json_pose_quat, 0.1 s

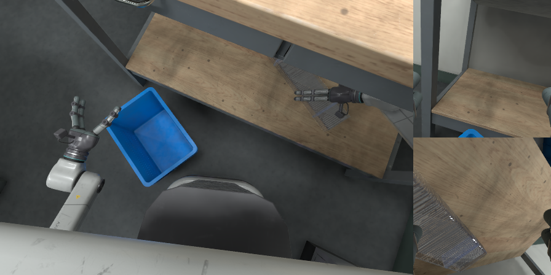R 619 -342 385, 27 55 -79, -33 82 47, 126, tips 0 -75 146, 12 74 147, -12 74 147. L 456 406 547, 98 -17 -7, -16 -98 14, 126, tips 0 75 145, 12 -74 147, -12 -74 147. Camera 307 7 1096, 14 6 -99, 10 -99 -5
{"right": {"position": [0.619, -0.342, 0.385], "rotation": [0.178, -0.123, 0.938, 0.271], "gripper": 0.126, "thumb": [0.000, -0.075, 0.146], "index": [0.012, 0.074, 0.147], "middle": [-0.012, 0.074, 0.147]}, "left": {"position": [0.456, 0.406, 0.547], "rotation": [0.106, 0.732, -0.014, 0.673], "gripper": 0.126, "thumb": [0.000, 0.075, 0.145], "index": [0.012, -0.074, 0.147], "middle": [-0.012, -0.074, 0.147]}}

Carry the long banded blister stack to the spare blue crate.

{"right": {"position": [0.632, -0.360, 0.374], "rotation": [0.209, -0.184, 0.935, 0.218]}, "left": {"position": [0.457, 0.406, 0.547]}}
